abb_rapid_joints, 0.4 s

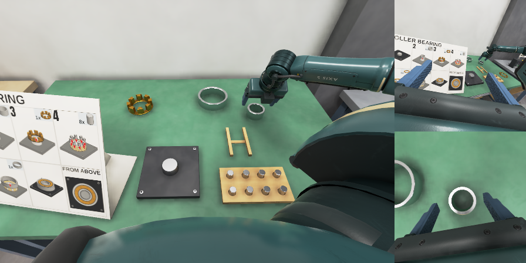R joints 50 86 -65 106 -119 63 61, 438 -510 68, 35 -24 -91, -56 -83 1, 90. L joints -24 36 62 131 130 -78 139, 288 317 309, 56 -83 -7, -83 -56 3, 110. Torso joints 430. Base. Head -31 48. Camera 97 -41 497, 57 -35 -74, -52 -85 0
T_ROB_R: MoveAbsJ [50.1,86.5,-64.7,105.6,-118.9,63.2,61.3], vmax, fine, tool0;
T_ROB_R: g_MoveTo 90.0;
T_ROB_L: MoveAbsJ [-23.9,35.5,62.2,131.4,130.2,-77.9,139.1], vmax, fine, tool0;
T_ROB_L: g_MoveTo 110.0;
Set_torso [430.1];
Set_base [0.0,0.0,0.0];
Set_head [-31.5,47.6];

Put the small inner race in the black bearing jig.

T_ROB_R: MoveAbsJ [48.5,85.0,-65.7,102.8,-120.1,60.4,61.1], vmax, fine, tool0;
Set_head [-31.4,47.5];
